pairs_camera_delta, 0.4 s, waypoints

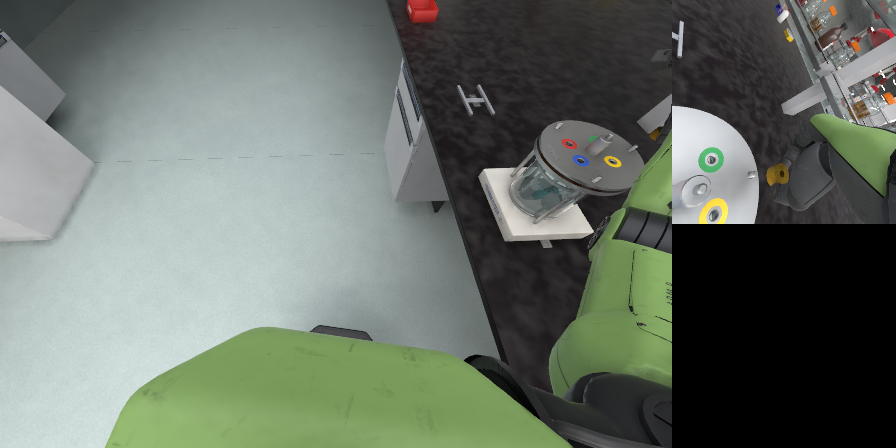R 631 -176 477, 24 65 72, 69 -64 34, 10, tips 15 30 124, 15 65 125, 7 45 63, -11 43 56. Base. Camera 1407, 0 -49 -87

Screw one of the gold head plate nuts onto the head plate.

position x=-3 y=-6 z=+10 rotation rx=+0.1 ry=-0.7 rz=-1.6 grip=-10 thumb thumb_x=+1 thumb_y=+12 thumb_z=-3 index index_x=+2 index_y=-12 index_z=-4 middle middle_x=+0 middle_y=+0 middle_z=+0 ring ring_x=+0 ring_y=+0 ring_z=+0 | base forward=-1 left=+0 turn_left=+0.0
